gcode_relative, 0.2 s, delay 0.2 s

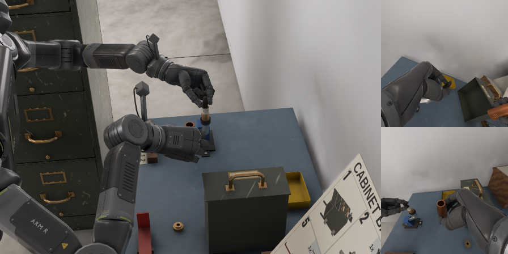R 495 -60 229, 23 68 -70, 95 -32 0, 20, tips 15 29 124, 21 64 126, 4 64 125, -12 59 122, -28 61 110. L 560 113 202, 21 -92 -34, -98 -22 0, 3, tips 15 -33 125, 16 -59 126, 6 -44 74, -10 -40 66, -22 -39 60. Base. Camera 355 -1179 1185, 10 77 -63, 99 -15 -3

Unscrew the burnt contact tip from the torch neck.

T1 G91 G1 X0.0 Y0.0 Z0.0 A0.0 B0.0 C0.0 S4.9
T2 G91 G1 X-1.1 Y-0.1 Z0.1 A0.1 B0.1 C8.2 S0.0
T2 M100 (thumb) 2.2 -11.8 -9.3
T2 M100 (index) 3.4 10.8 -11.2
T2 M100 (middle) 0.0 -0.1 -1.6
T2 M100 (ring) 0.0 0.0 -1.1
T2 M100 (little) 0.6 0.0 -1.1
